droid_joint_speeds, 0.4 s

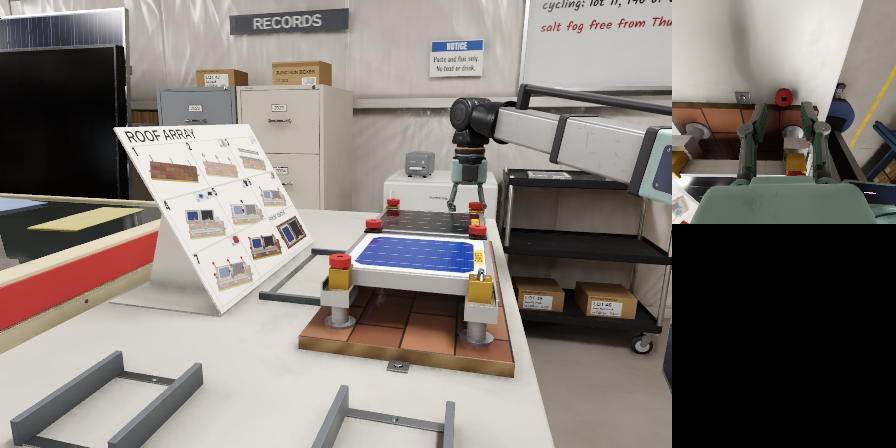R joints -50 100 127 127 0 -100 -143, 500 539 938, -1 0 -100, 23 -97 0, 44. Torso joints 557. Base. Camera -542 378 1157, 89 41 -22, 42 -91 0

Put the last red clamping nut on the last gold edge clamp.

[0.00, -0.04, -0.002, -0.002, 0.00, 0.04, 0.00, 0.55, 0.000, 0.000, 0.000, 0.000]
